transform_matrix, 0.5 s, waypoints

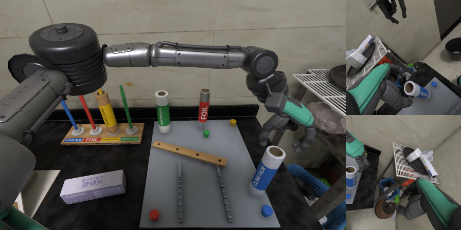R 395 -301 1131, 0 0 -100, 99 -14 0, 11, tips 14 28 124, 15 65 125, 7 44 74, -10 41 66, -22 39 60. L 476 -85 1031, 0 1 -100, -20 98 1, 60, tips 15 -10 124, 24 -84 125, 7 -84 126, -10 -40 67, -21 -39 60. Base. Head 23 34. Camera 118 35 1352, 71 33 -62, 40 -92 -3
right matrix: 0.142 0.990 0.002 0.395 0.990 -0.142 0.002 -0.301 0.002 0.002 -1.000 1.131; gripper: 0.011; thumb: 0.014 0.028 0.124; index: 0.015 0.065 0.125; middle: 0.007 0.044 0.074; ring: -0.010 0.041 0.066; little: -0.022 0.039 0.060
left matrix: -0.979 -0.202 -0.002 0.476 -0.202 0.979 0.005 -0.085 0.001 0.006 -1.000 1.031; gripper: 0.060; thumb: 0.015 -0.010 0.124; index: 0.024 -0.084 0.125; middle: 0.007 -0.084 0.126; ring: -0.010 -0.040 0.067; little: -0.021 -0.039 0.060
base: 0.000 0.000 0.000
head: 0.409 0.594

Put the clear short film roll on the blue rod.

right matrix: 0.141 0.990 0.002 0.395 0.990 -0.141 0.002 -0.301 0.002 0.002 -1.000 1.131; index: 0.015 0.065 0.126; middle: 0.007 0.044 0.073; ring: -0.010 0.041 0.065; little: -0.021 0.039 0.060
left matrix: -0.979 -0.203 -0.001 0.476 -0.203 0.979 0.005 -0.084 0.000 0.005 -1.000 0.990; thumb: 0.015 -0.011 0.124; index: 0.024 -0.083 0.125; middle: 0.007 -0.083 0.126; ring: -0.011 -0.040 0.066
